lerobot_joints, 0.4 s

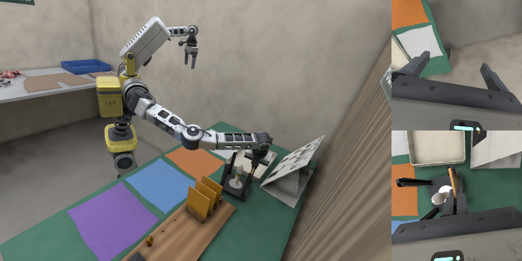R joints 67 59 -50 44 -92 82 -57, 541 -534 1004, 33 24 -91, 60 -80 0, 3. L joints 145 26 -126 72 -43 101 -145, 453 190 1312, 0 0 -100, 0 100 0, 110. Torso joints 478. Base. Camera -99 -1059 1596, 41 76 -50, 91 -41 13
{"right_j1.pos": 67.2, "right_j2.pos": 58.7, "right_j3.pos": -50.3, "right_j4.pos": 43.7, "right_j5.pos": -92.3, "right_j6.pos": 81.7, "right_j7.pos": -57.1, "right_grip.pos": 3, "left_j1.pos": 145.4, "left_j2.pos": 26.1, "left_j3.pos": -125.5, "left_j4.pos": 72.1, "left_j5.pos": -43.3, "left_j6.pos": 101.1, "left_j7.pos": -145.1, "left_grip.pos": 100, "t1.pos": 478.2, "forward.pos": 0.0, "left.pos": 0.0, "turn_left.pos": 0.0}

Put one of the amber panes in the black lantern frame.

{"right_j1.pos": 66.0, "right_j2.pos": 58.3, "right_j3.pos": -50.3, "right_j4.pos": 43.1, "right_j5.pos": -92.0, "right_j6.pos": 80.5, "right_j7.pos": -57.8, "right_grip.pos": 0, "left_j1.pos": 145.4, "left_j2.pos": 26.1, "left_j3.pos": -125.5, "left_j4.pos": 72.1, "left_j5.pos": -43.3, "left_j6.pos": 101.1, "left_j7.pos": -145.1, "left_grip.pos": 100, "t1.pos": 478.2, "forward.pos": 0.0, "left.pos": 0.0, "turn_left.pos": 0.0}
